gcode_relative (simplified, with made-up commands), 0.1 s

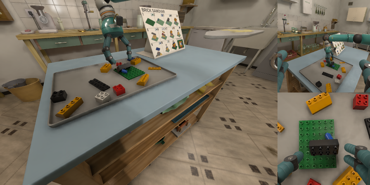R 515 -312 847, -37 3 -93, 6 100 0, 74, tips 0 -46 146, 12 45 147, -12 45 146. L 377 175 1136, 46 -89 -7, -89 -46 4, 126, tips 0 75 145, 12 -74 147, -12 -74 147. Base. Head -46 38. Camera 163 -62 982, 55 -57 -61, -72 -70 0

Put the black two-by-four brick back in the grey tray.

T1 G91 G1 X-2.4 Y0.9 Z-6.6 A0.0 B0.3 C0.0 S73.7
